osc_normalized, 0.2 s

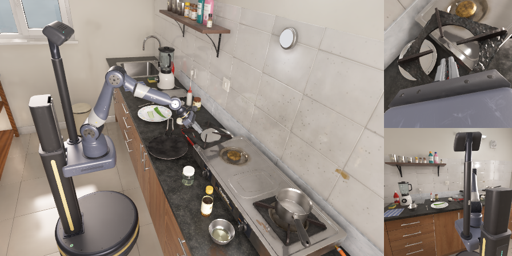R 640 -254 166, 60 -37 -71, -53 -85 -1, 7. Base. Camera 59 -1329 931, 37 76 -53, 91 -40 8

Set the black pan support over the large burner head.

[0.143, -0.246, 0.003, -0.007, 0.006, -0.085, 1.00, 0.000, 0.000, 0.000]
